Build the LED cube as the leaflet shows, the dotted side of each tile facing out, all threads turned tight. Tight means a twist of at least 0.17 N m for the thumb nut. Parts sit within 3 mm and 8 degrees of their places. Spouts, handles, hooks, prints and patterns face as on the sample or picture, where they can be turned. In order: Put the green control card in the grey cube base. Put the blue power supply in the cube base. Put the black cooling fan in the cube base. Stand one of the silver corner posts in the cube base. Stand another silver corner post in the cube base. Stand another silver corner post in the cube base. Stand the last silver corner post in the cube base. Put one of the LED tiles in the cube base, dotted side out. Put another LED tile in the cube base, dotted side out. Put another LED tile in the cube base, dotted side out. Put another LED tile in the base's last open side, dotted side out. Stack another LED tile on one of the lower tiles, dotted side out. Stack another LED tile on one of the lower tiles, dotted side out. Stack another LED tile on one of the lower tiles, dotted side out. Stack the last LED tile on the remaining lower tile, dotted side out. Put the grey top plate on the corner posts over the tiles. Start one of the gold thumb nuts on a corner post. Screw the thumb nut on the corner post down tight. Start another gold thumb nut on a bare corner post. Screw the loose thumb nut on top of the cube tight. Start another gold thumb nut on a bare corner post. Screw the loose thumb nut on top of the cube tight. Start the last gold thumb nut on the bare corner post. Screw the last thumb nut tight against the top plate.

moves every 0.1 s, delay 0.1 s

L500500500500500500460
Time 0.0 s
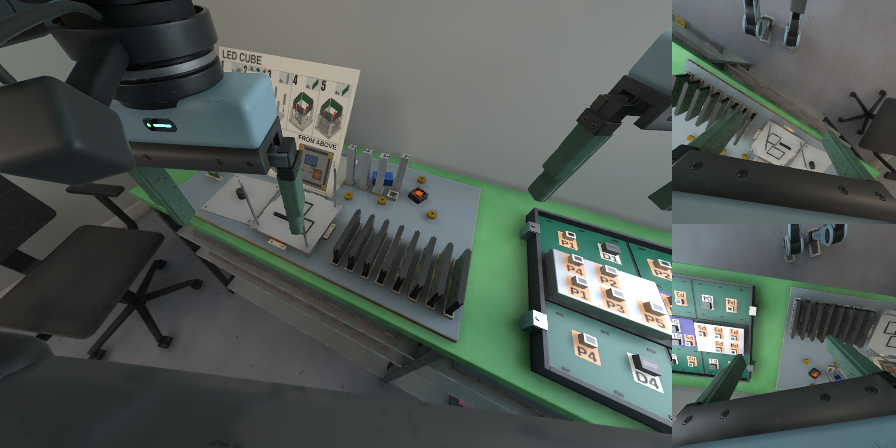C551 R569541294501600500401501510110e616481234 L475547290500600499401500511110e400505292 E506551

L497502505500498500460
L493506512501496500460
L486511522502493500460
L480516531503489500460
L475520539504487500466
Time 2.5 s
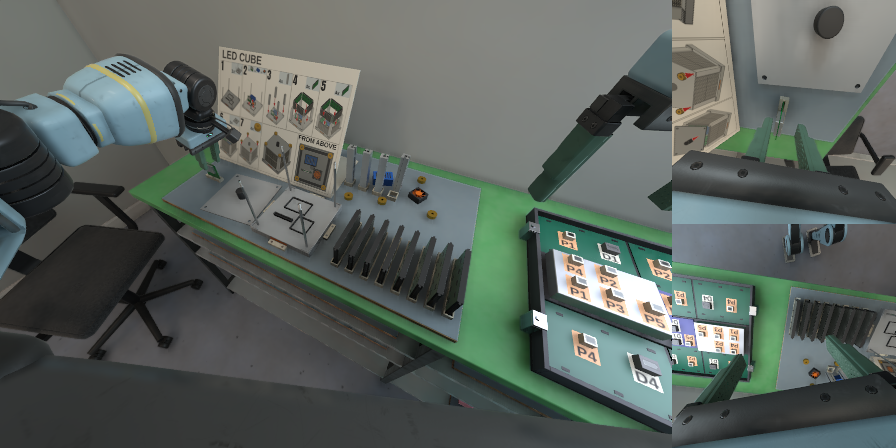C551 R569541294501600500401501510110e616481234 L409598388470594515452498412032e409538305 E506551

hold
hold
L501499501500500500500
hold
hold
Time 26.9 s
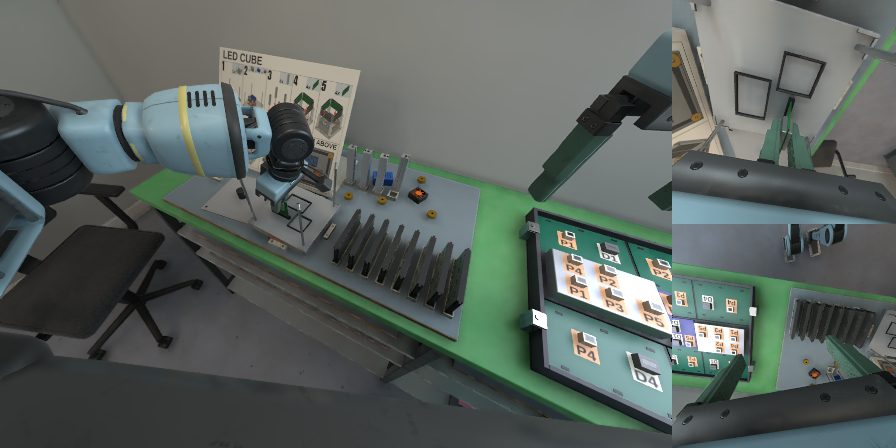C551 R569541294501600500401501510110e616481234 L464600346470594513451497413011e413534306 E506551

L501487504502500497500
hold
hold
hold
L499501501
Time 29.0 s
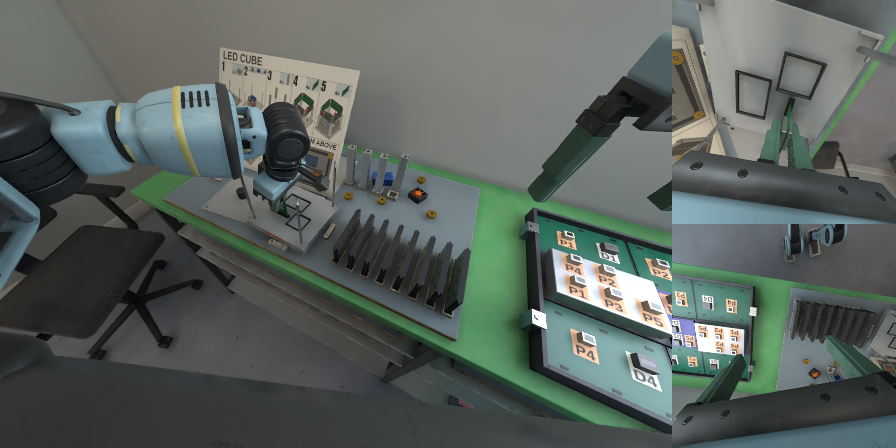C551 R569541294501600500401501510110e616481234 L464600347471595515451499413011e412534306 E506551

L502497500501499499500
L504496499501498499500
L506496498501496500500
L507497497501496500500
L506498497501497500500
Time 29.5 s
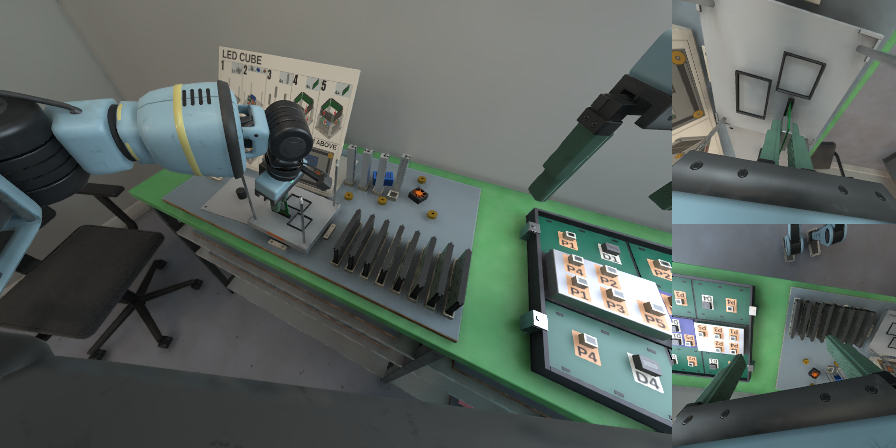C551 R569541294501600500401501510110e616481234 L465600346470594514455499411011e413534306 E506551

hold
L504498499501499499500
L503498500
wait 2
L503498501501501499500
hold
L502500501501501498500
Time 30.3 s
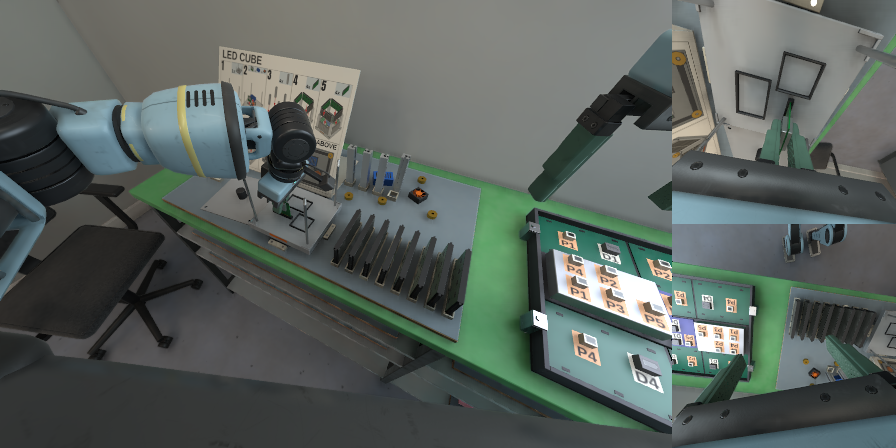C551 R569541294501600500401501510110e616481234 L466600345470594514456500410011e413534306 E506551

L502502500502501496500
L501503500503500495500e493500498
L501504500502500495500
L501505500
L501506501
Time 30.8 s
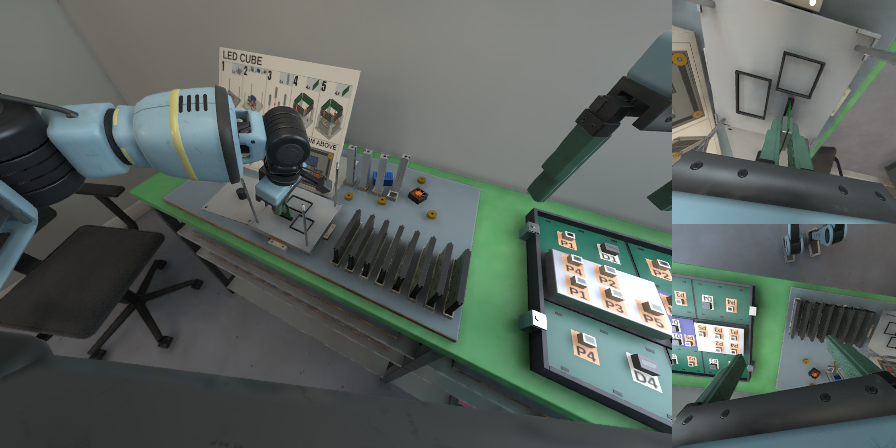C551 R569541294501600500401501510110e616481234 L465601345474595517455504411011e410535305 E506551

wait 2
L502502500500500499500
L502497500501500500500
L503496500
L504497499
L504499499500500499500
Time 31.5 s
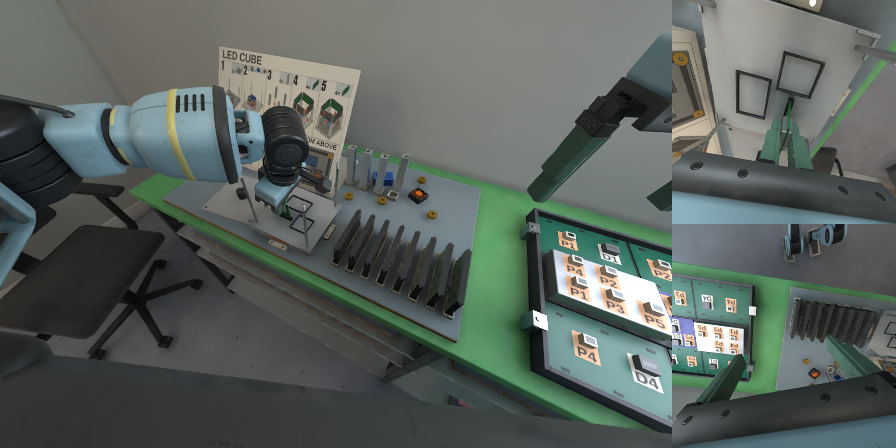C551 R569541294501600500401501510110e616481234 L466601345474595517455504411011e411534305 E506551

L503501500499500497500
L500502501499500497500
L500502501500500497500
L500501501500500498500
L500500501
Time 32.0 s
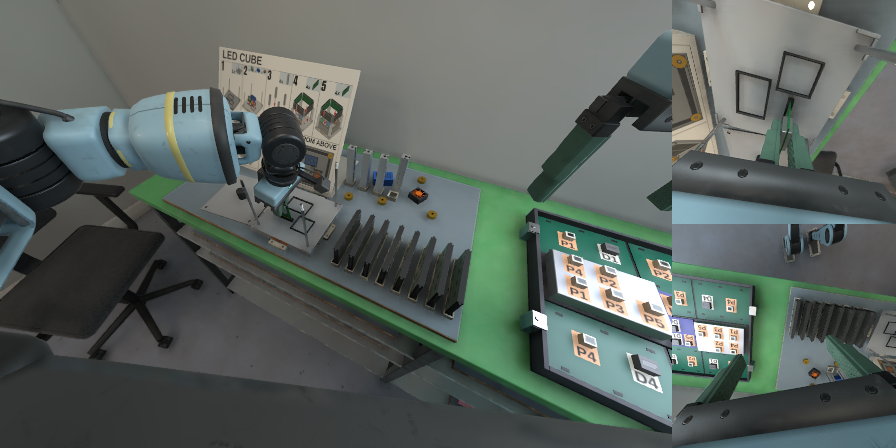C551 R569541294501600500401501510110e616481234 L466603345478596516455504411011e409536305 E506551

hold
hold
R507502503499500500464e506508504 L500502501501500500515
R516504506497501500500e512516508 L500501501
R528506511495502501500e514518508 L500494500
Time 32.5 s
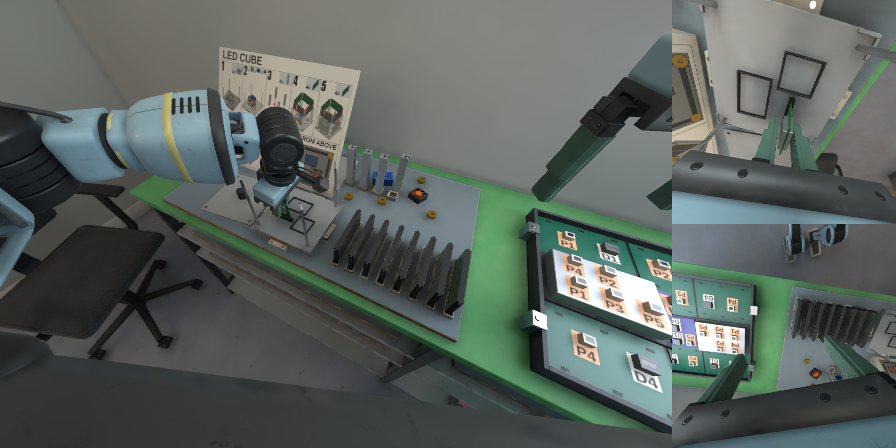C551 R571542295501600499401501510099e617482234 L466603345479596516455505411025e409536305 E506551

R537508515493502501500 L500482499
R544510517492503501500 L500467499e499482498
R547511518492503501500 L500455499e499476497
R548511518492503501500 L497447497499500500500e497472494
R548511519492503501500 L493446493499499499500
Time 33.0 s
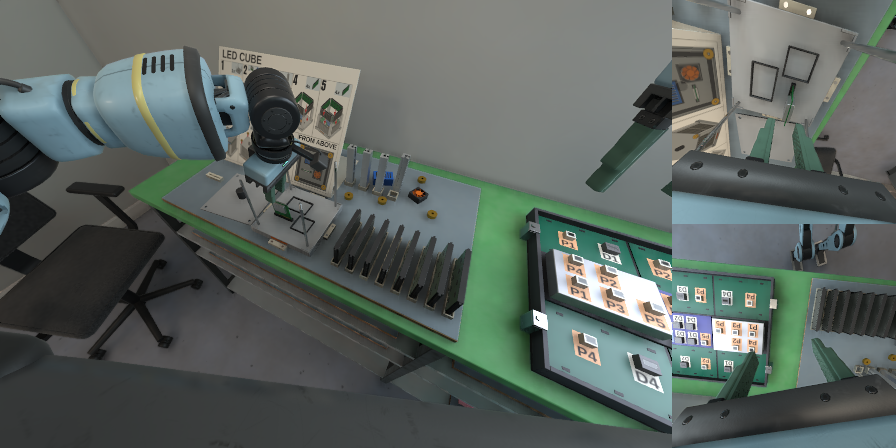C551 R595547304498599484401500516074e623492241 L465583345479596516455505411026e407526303 E506551

R548511519491503501500 L483453485498499498500
R547509519492502501500 L473458477498499497500
R544510517492502501500 L464471470497498496500
R540509516493502501500 L460479466496498496500e456495472
R530507513495501500500 L459483464496498496500e457497469
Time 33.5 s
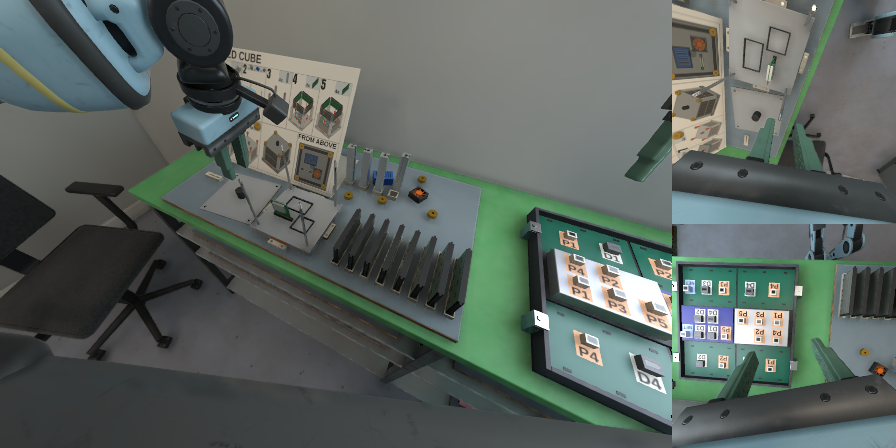C551 R617551312493595470402500520074e622498250 L453564334484598512457504410026e395519295 E506551

R520505509497501500500 L459484463496498496500
R509502504 L458485463496498495500
R503500501 L457484463496498495500
L458484463496497495500
L459485463496497496500
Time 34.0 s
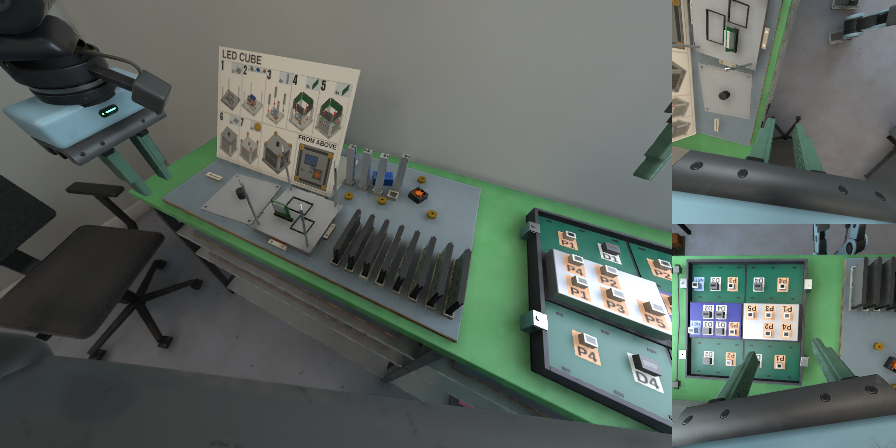C551 R625553315492594466402500522074e620502258 L431555315492600506461502408026e373521277 E506551

L461485465496498496500
R500500501499500500500 L464486468496498496500
L472490475497499497500
L481494483497499498500
L490497492
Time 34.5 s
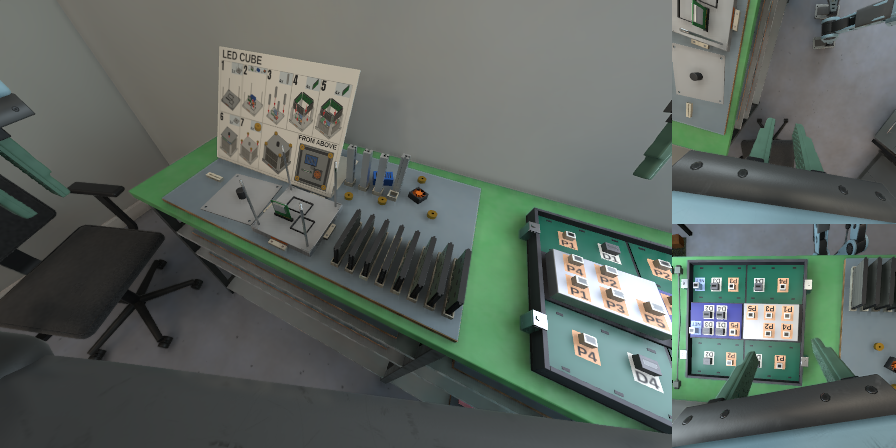C551 R625553315493594466402500522074e620502258 L412548298500600500464500407026e359528255 E506551

hold
L500500500500500500500
L500500500
hold
B501502501
B504506502
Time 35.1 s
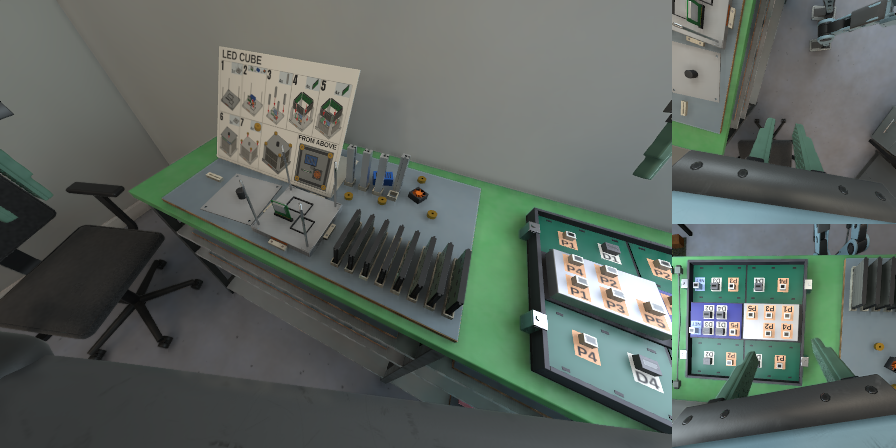C551 R625553315493594466402500522074e619502259 L411548297500600499464499407026e358528255 E506551

R499500500 B508511503
B511515504
B513519506
B515523507
B518527508
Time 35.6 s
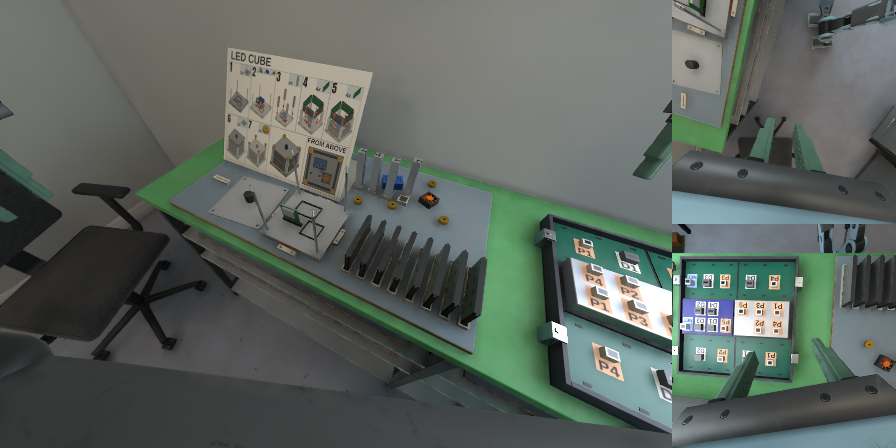C551 R625553315493594466402500522074e618502259 L411548297500600499464499407026e357528255 E506551

B520530509
B522532510
B523534511
B525536511
B526538511
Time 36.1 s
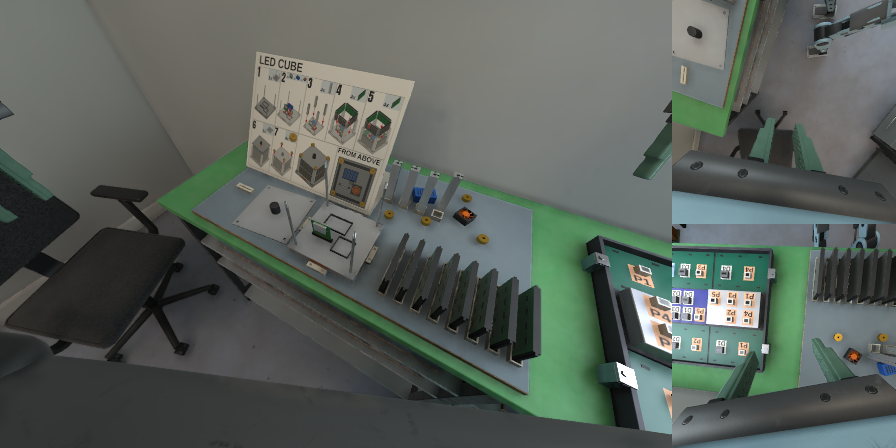C551 R625553315493594466402500522074e617502260 L411548297500600499464499407026e356528256 E506551

B526539512
B526539512
B526539512
B525538512
B525536511
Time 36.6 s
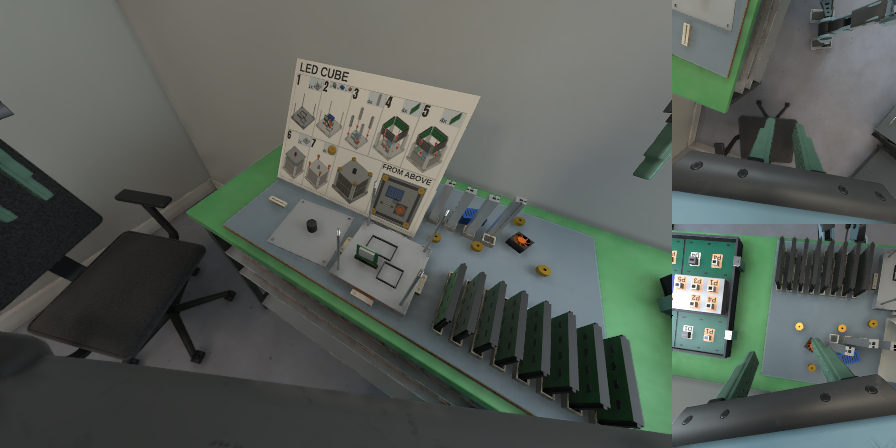C551 R625553315493594466402500522074e617502260 L411548297500600499464499407026e357528255 E506551

B524534510
B522532510
B520530510
B518527508
B516523507
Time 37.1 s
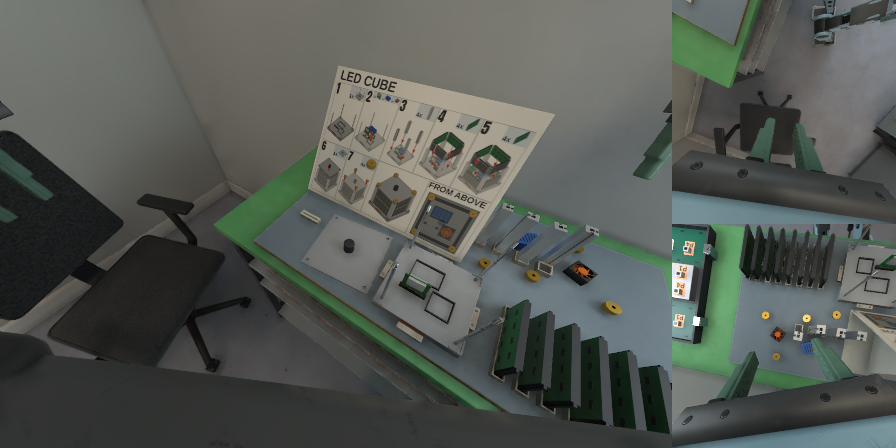C551 R625553315493594466402500522074e620502258 L412548297500600499464499407026e359528254 E506551

B513519506
B510516505
B507512503
B505507502
hold
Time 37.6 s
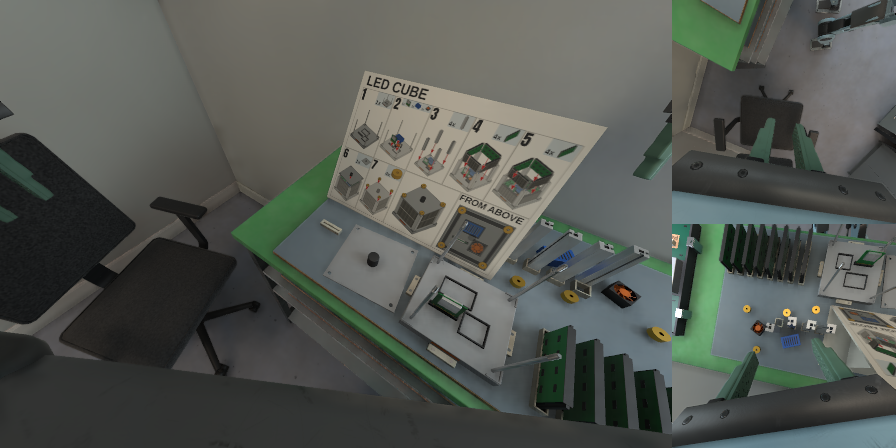C551 R625553315493594466402500522074e620502258 L412548297500600499464499407026e359528254 E506551

hold
hold
hold
hold
hold
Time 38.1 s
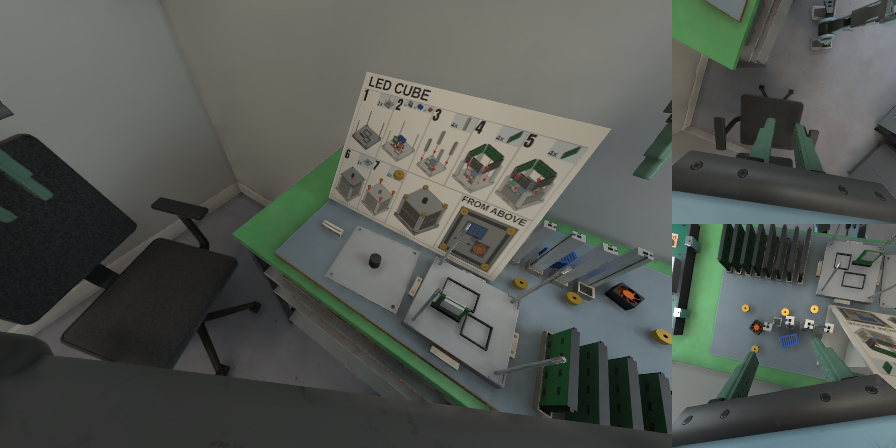C551 R625553315493594466402500522074e620502258 L412548297500600499464499407026e359528255 E506551

hold
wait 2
E497499
E481496
E453490
E419483
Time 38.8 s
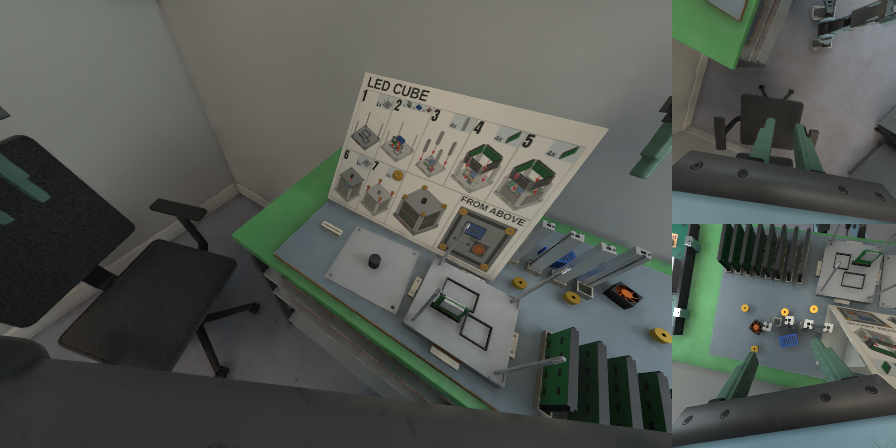C550 R622553320494594465402500518074e619502262 L409548294500600499468499405026e358529249 E504550

E388477
E366472
E356470
E361471
E378475
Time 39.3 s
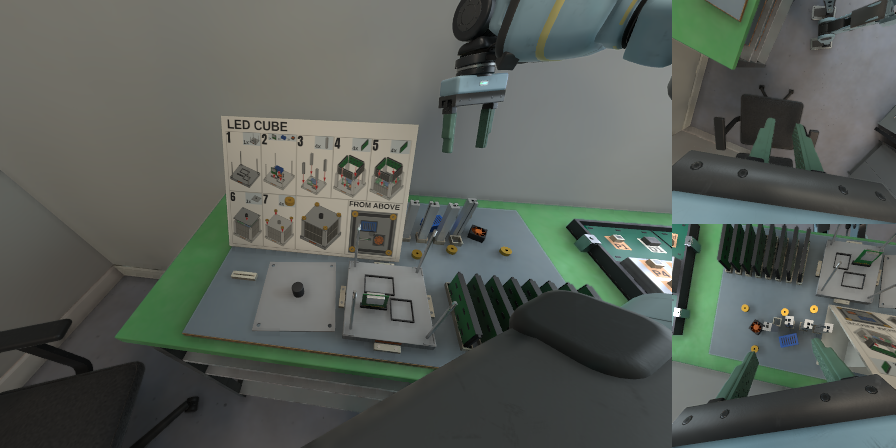C543 R548555373515594468410500457074e579504325 L391550227501600499529499404026e376531161 E468543

E408481
E444489
hold
hold
hold
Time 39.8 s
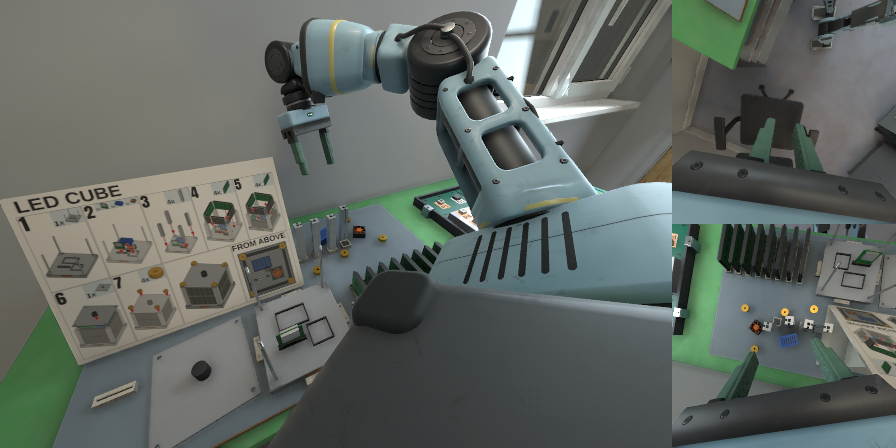C538 R489557379526594477434500425074e537506347 L401552184501600500564499423026e413532117 E445538

hold
hold
hold
R501507500
R502516499
R502529499
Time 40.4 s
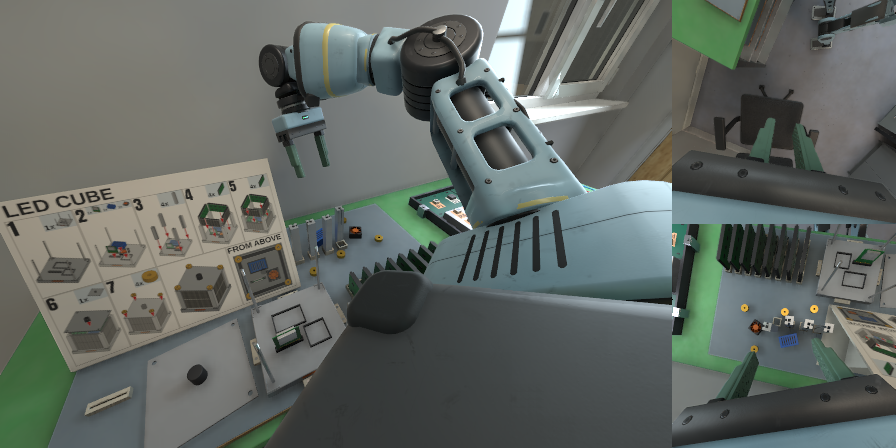C538 R489560379527594477434500425074e537507348 L402552184501600500565499424026e414532117 E445538

R502539499
R502546499
R501549499
R500551500501500501500
R500551500
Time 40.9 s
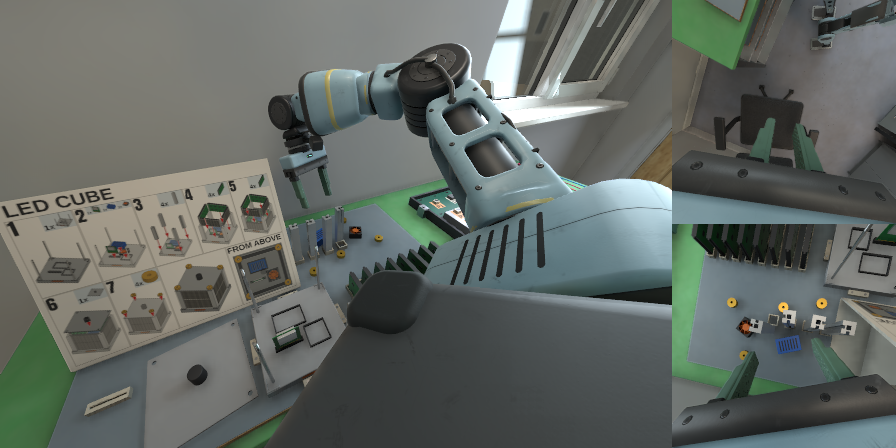C538 R489584379527594477434500424074e538515352 L402552184501600500565499424026e414532117 E445538

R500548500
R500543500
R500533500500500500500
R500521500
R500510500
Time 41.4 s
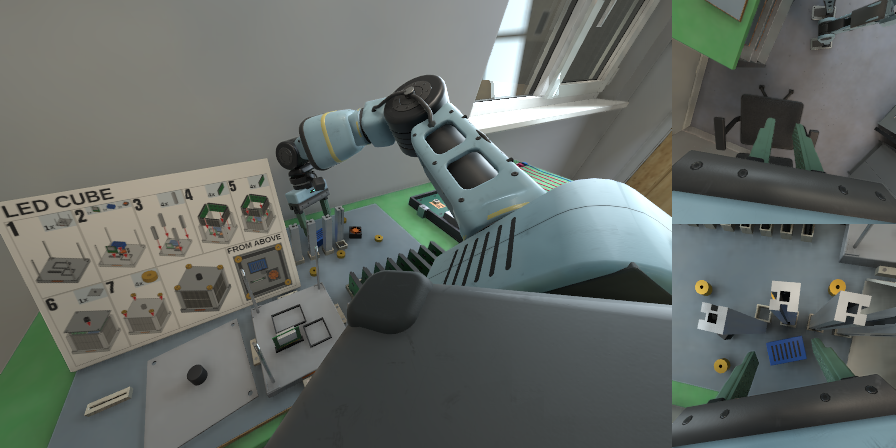C538 R490603379527594477434500425074e536523354 L402552184501600500565499424026e414532117 E445538

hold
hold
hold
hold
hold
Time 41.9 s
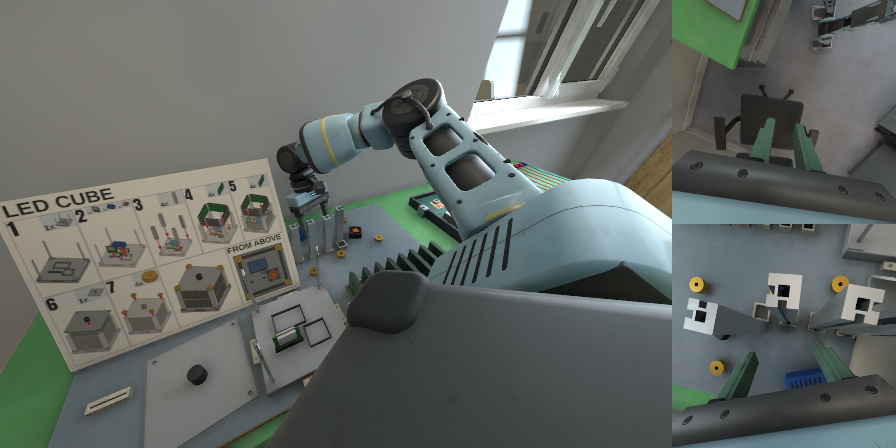C538 R490605379526594478434500425074e535524354 L402552184501600500565499424026e414532117 E445538

R497499504501507502480
R493498509503515503500
R490498515506525504500
R487498519507533505500
R488497522508538504500
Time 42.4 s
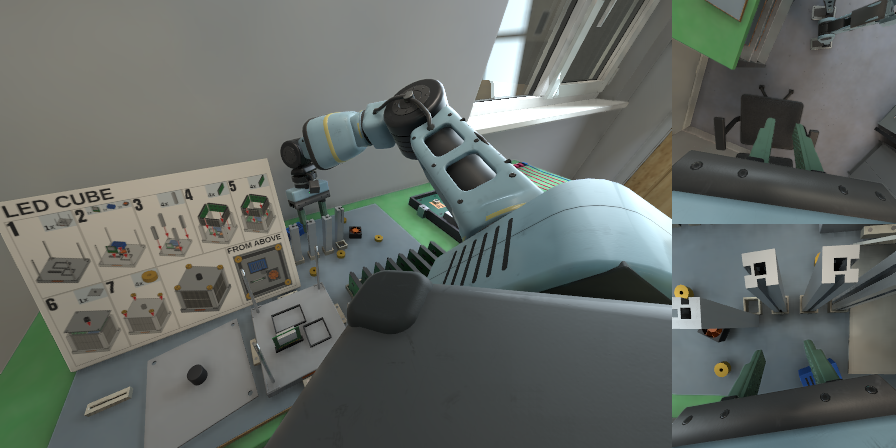C538 R486604384513597478413501451054e536524355 L402552184501600500565499424026e414532117 E445538

R490498522508539503500
R494500520507540501500
R498502517505540500500
R502505512503540500500
R502507505503540500500
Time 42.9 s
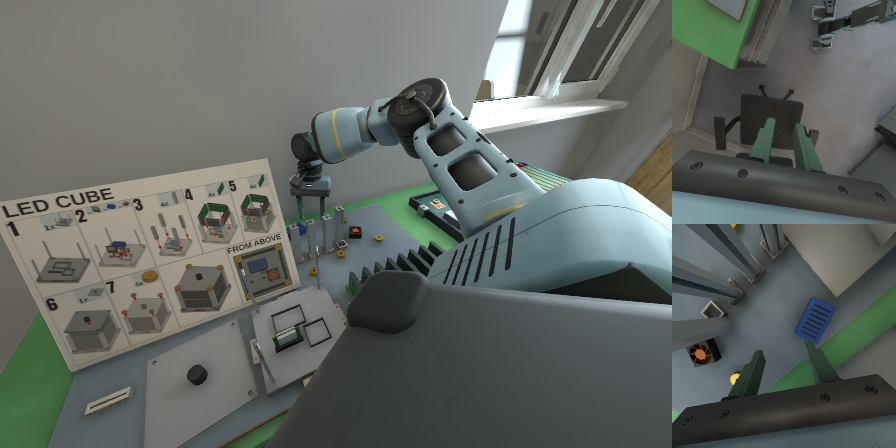C538 R483605394497599486403501523054e538523355 L402552184501600500565499424026e414532117 E445538

R494507493506537497500e499484495
R485504484508531495500e489481493
R483502482508522495500e487486494
R488501486506513496500e492494497
R493500493503506498500e495500500
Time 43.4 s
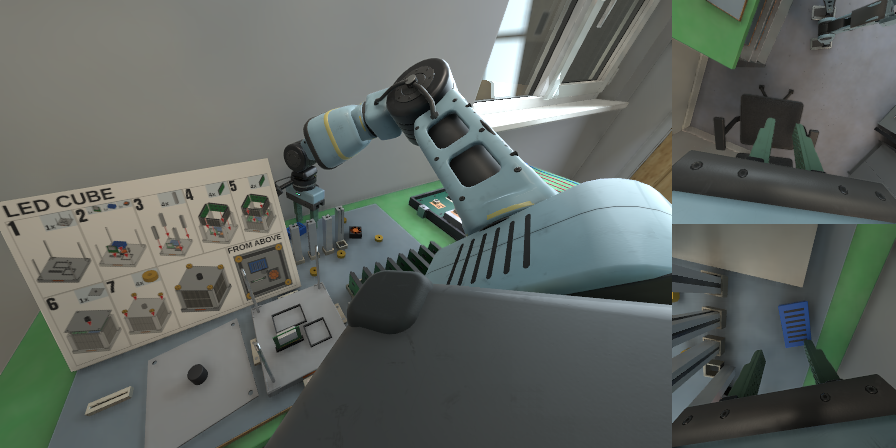C538 R478607388499600499425500566054e536517352 L402552184501600500565499424026e414532117 E445538

Re498502501
hold
hold
R495500502
R491500504
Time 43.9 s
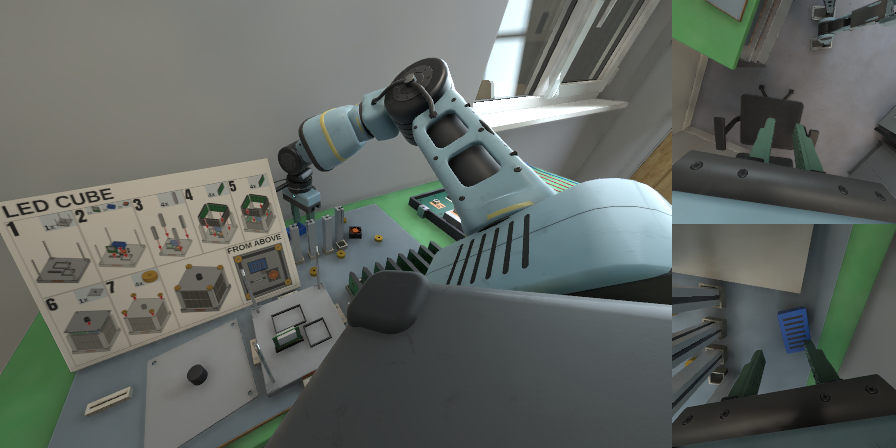C538 R476607388500600500426500567054e534518352 L402552184501600500565499424026e414532117 E445538

R488500505500500499500e489509501
R488500504500501499500e491510501
R493501502
hold
hold
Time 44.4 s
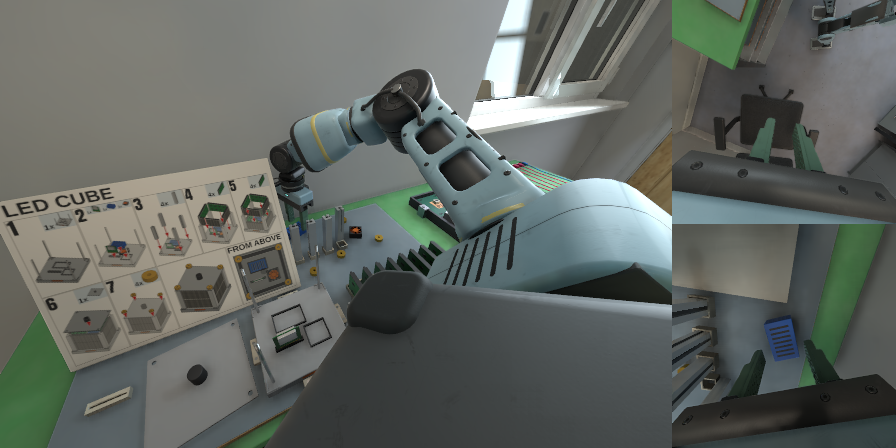C538 R472607389501600500427501568054e531521352 L402552184501600500565499424026e414532117 E445538

hold
R501506501
R501512501
R501516500
R500514500500501500500
R500508500
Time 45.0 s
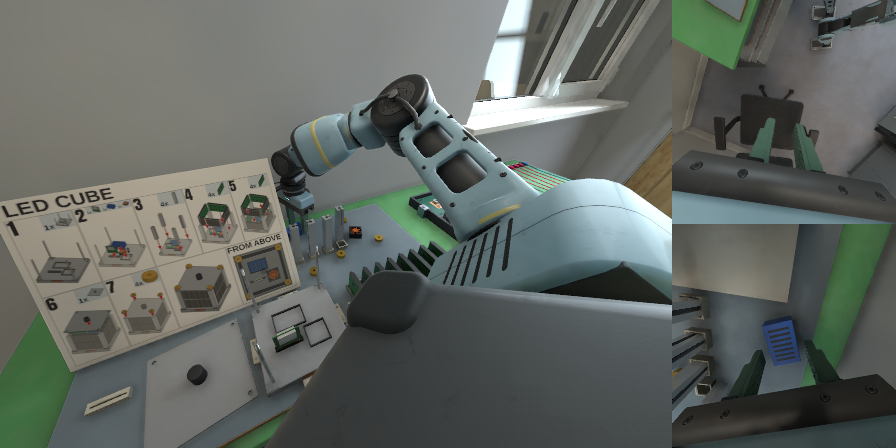C538 R472612389501600500427501568054e530523353 L402552184501600500565499424026e414532117 E445538

hold
R500500499
R500500500500500500460
R500500500500500500460
R500500500500500500460
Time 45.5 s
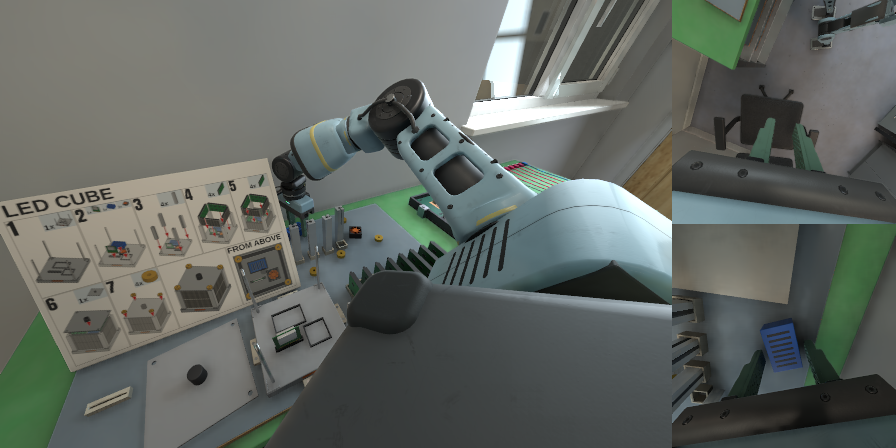C538 R472613390501600500427501569044e529524353 L402552184501600500565499424026e414532117 E445538

R500500500500500500463
hold
hold
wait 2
R501492500
R502483502500499500500
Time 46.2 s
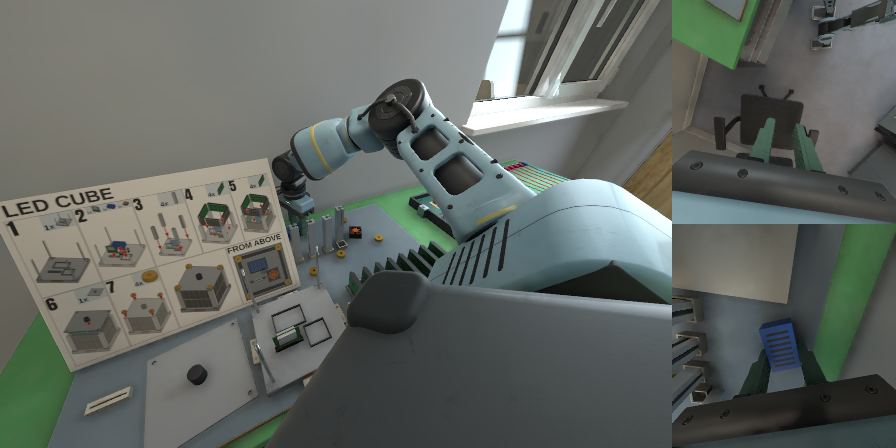C538 R472612389501600500427501569036e530523353 L402552184501600500565499424026e414532117 E445538

R510473508500494500500
R519467515500488500500
R527464521500484500500
R531464523500481500500
R531462515500475500500
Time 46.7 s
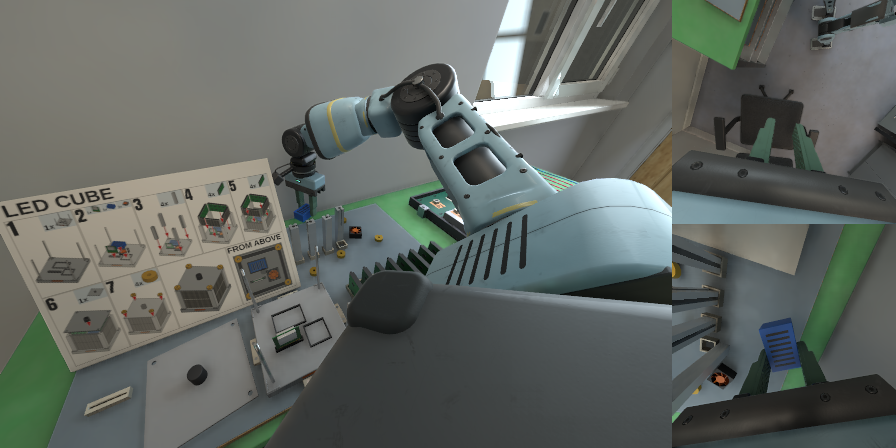C538 R483596397501600500414501550036e541518353 L402552184501600500565499424026e414532117 E445538

R527461502500470500500
R515466481500468500500
R504473462500468500500
R495480451500470499500
R491485448500472499500
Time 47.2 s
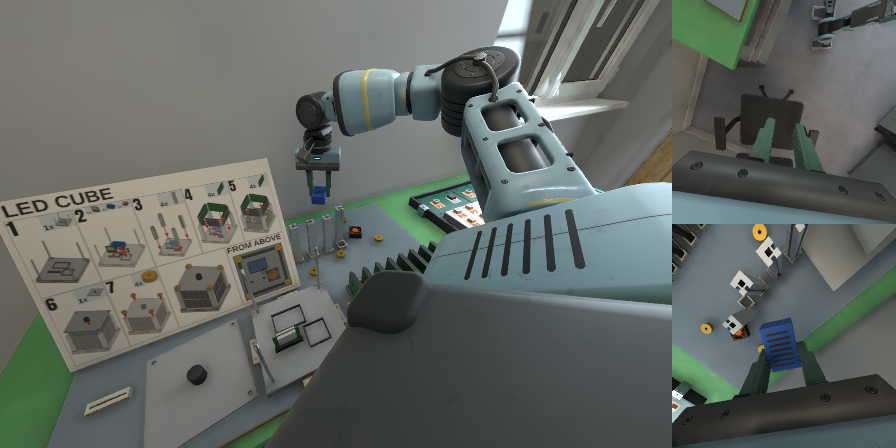C538 R489580386500600501400500496036e556512351 L402552184501600500565499424026e414532117 E445538

R489487447500474500500
R490488447499474500500
R490488447499474500500
R489487447499474500500
R489487447499474500500
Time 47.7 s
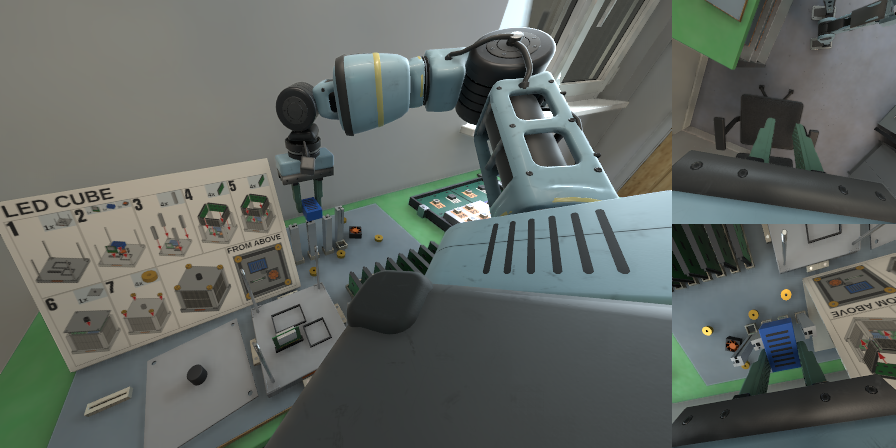C538 R484573358500600501414501450036e559507348 L402552184501600500565499424026e414532117 E445538

R490488447499474500500
R490489447499473500500
R489492447499471500500
R489502449500468500500
R490514454499465500500
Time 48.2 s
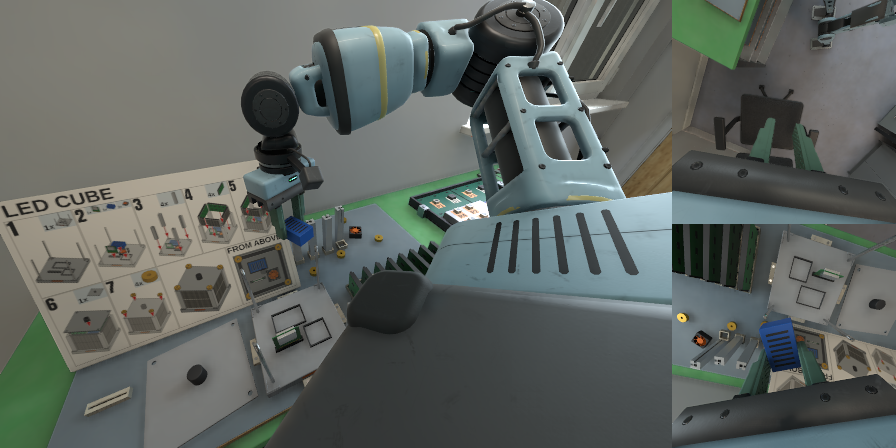C538 R479569330500600501451501413036e552500345 L402552184501600500565499424026e414532117 E445538

R492528463499463500500
R493539471499462500500e474513507
R494547478499462500500
R495549482499464501500
R496546486500468501500
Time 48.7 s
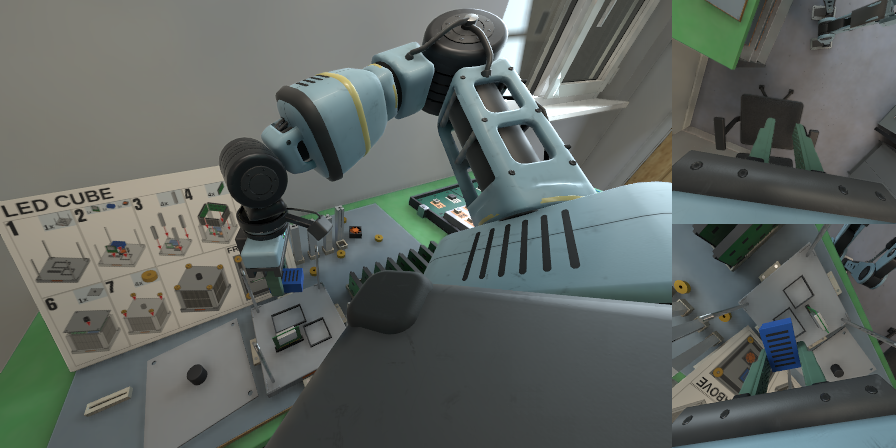C538 R475590315500600500518500402036e538506348 L402551184501600500565499424026e414532117 E445538

R497540489500474500500
R498530493500484500500e484519506
R499521497e494523509
R500511499500499500500
hold
